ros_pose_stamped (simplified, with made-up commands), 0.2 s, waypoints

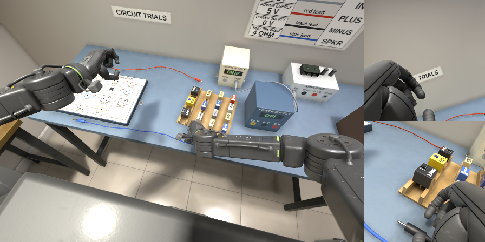R 451 70 822, 1 39 -92, 100 -3 0, 13, tips 15 22 91, 14 58 92, 6 36 62, -8 34 55, -18 33 50. L 476 292 1107, 54 -32 -78, -84 -21 -50, 8, tips 14 -25 90, 14 -55 92, 5 -36 62, -8 -34 56, -18 -33 50. Base. Head 13 58. Camera 120 18 1466, 51 12 -85, 22 -97 0
right_pose: {position: {x: 0.4511, y: 0.0702, z: 0.8221}, orientation: {x: -0.705, y: -0.681, z: -0.142, w: 0.138}}
right_gripper: {position: 0.0128}
right_thumb: {thumb_x: 0.0147, thumb_y: 0.0217, thumb_z: 0.0905}
right_index: {index_x: 0.0145, index_y: 0.0576, index_z: 0.0916}
right_middle: {middle_x: 0.0056, middle_y: 0.0365, middle_z: 0.0621}
right_ring: {ring_x: -0.0081, ring_y: 0.0343, ring_z: 0.0552}
right_little: {little_x: -0.0178, little_y: 0.0328, little_z: 0.0500}
left_pose: {position: {x: 0.4755, y: 0.2917, z: 1.1074}, orientation: {x: -0.707, y: 0.624, z: -0.326, w: 0.065}}
left_gripper: {position: 0.0084}
left_thumb: {thumb_x: 0.0145, thumb_y: -0.0247, thumb_z: 0.0904}
left_index: {index_x: 0.0145, index_y: -0.0549, index_z: 0.0915}
left_middle: {middle_x: 0.0054, middle_y: -0.0365, middle_z: 0.0620}
left_ring: {ring_x: -0.0082, ring_y: -0.0338, ring_z: 0.0557}
left_little: {little_x: -0.0178, little_y: -0.0330, little_z: 0.0500}
base: {forward: 0.0000, left: 0.0000, turn_left: 0.000}
head: {pan: 0.226, tilt: 1.014}

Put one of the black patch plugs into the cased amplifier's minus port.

right_pose: {position: {x: 0.4543, y: 0.0748, z: 0.8044}, orientation: {x: -0.706, y: -0.680, z: -0.144, w: 0.136}}
right_gripper: {position: 0.0126}
right_thumb: {thumb_x: 0.0148, thumb_y: 0.0215, thumb_z: 0.0905}
right_index: {index_x: 0.0145, index_y: 0.0577, index_z: 0.0916}
right_middle: {middle_x: 0.0056, middle_y: 0.0364, middle_z: 0.0620}
right_ring: {ring_x: -0.0081, ring_y: 0.0343, ring_z: 0.0553}
right_little: {little_x: -0.0174, little_y: 0.0329, little_z: 0.0492}
left_pose: {position: {x: 0.4754, y: 0.2913, z: 1.1075}, orientation: {x: -0.707, y: 0.624, z: -0.327, w: 0.065}}
left_gripper: {position: 0.0088}
left_thumb: {thumb_x: 0.0139, thumb_y: -0.0241, thumb_z: 0.0901}
left_index: {index_x: 0.0146, index_y: -0.0551, index_z: 0.0916}
left_middle: {middle_x: 0.0054, middle_y: -0.0366, middle_z: 0.0619}
left_ring: {ring_x: -0.0082, ring_y: -0.0338, ring_z: 0.0558}
left_little: {little_x: -0.0173, little_y: -0.0330, little_z: 0.0493}
base: {forward: -0.0001, left: 0.0001, turn_left: 0.000}
head: {pan: 0.228, tilt: 1.013}
